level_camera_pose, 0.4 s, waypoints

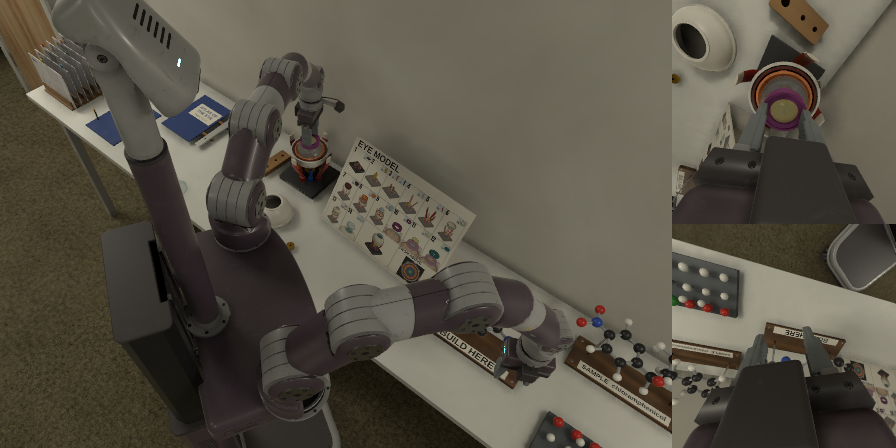R 423 1044 388, 1 100 1, -97 0 24, 52. L -40 1086 1164, -1 100 -1, 34 2 94, 46. Base. Camera 1275, 3 80 60, 100 -4 0
R606761347501600501403500524052 L490772541499600499534502594046 B500500500

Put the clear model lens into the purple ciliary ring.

L488768541499600499534502594046
